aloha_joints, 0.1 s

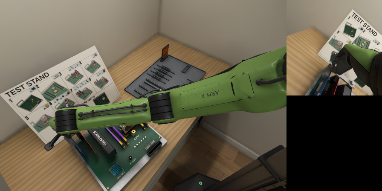R joints 25 32 63 -67 52, 557 -517 112, 0 0 -100, 48 -87 0, 2, tips 14 34 125, 17 57 126, 6 45 70, -10 41 63. Torso joints 847. Base. Camera 390 -117 730, -25 -57 -78, -91 41 0
[0.444, 0.559, 1.099, -1.175, 0.916, 0.02, 0.014, 0.034, 0.125, 0.017, 0.057, 0.126, 0.006, 0.045, 0.070, -0.010, 0.041, 0.063, 0.847, 0.000, 0.000, 0.000]

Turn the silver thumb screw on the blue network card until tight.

[0.445, 0.558, 1.098, -1.175, 0.916, 0.00, 0.018, 0.033, 0.124, 0.016, 0.060, 0.126, 0.006, 0.045, 0.069, -0.010, 0.041, 0.063, 0.847, 0.000, 0.000, 0.000]
